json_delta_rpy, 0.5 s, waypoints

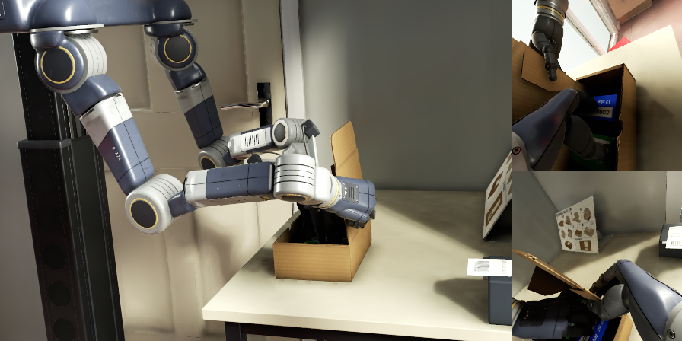R 541 -36 145, -31 81 -50, 95 31 -9, 7, tips 14 30 125, 21 51 126, 4 52 125, -12 59 122, -28 50 109. L 455 31 48, 7 3 -100, -59 81 -1, 73, tips 15 -3 124, 21 -91 125, 4 -91 125, -13 -91 121, -27 -91 109. Base. Camera 817 -1288 498, -34 92 -21, 94 33 -7

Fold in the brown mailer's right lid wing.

{"right": {"position": {"x": -13.9, "y": -39.2, "z": -4.6}, "rotation": {"roll": 1.4, "pitch": -4.8, "yaw": 2.2}, "grip": 0.42, "thumb": {"thumb_x": 0.3, "thumb_y": -18.6, "thumb_z": -1.2}, "index": {"index_x": 0.2, "index_y": 26.7, "index_z": -1.0}, "middle": {"middle_x": -0.1, "middle_y": 24.3, "middle_z": -0.6}, "ring": {"ring_x": 0.0, "ring_y": 17.2, "ring_z": 0.0}, "little": {"little_x": 0.2, "little_y": 24.6, "little_z": -0.1}}, "left": {"position": {"x": -0.5, "y": 1.6, "z": -11.4}, "rotation": {"roll": 0.4, "pitch": 0.5, "yaw": 0.0}, "grip": 0.61, "thumb": {"thumb_x": 1.4, "thumb_y": -7.3, "thumb_z": 0.4}, "index": {"index_x": 0.3, "index_y": 4.6, "index_z": 1.2}, "middle": {"middle_x": 0.0, "middle_y": 0.2, "middle_z": 0.0}, "ring": {"ring_x": 0.0, "ring_y": -0.2, "ring_z": 0.0}, "little": {"little_x": -0.7, "little_y": -1.9, "little_z": -0.1}}, "base": {"forward": 0.0, "left": 0.1, "turn_left": 0.0}}
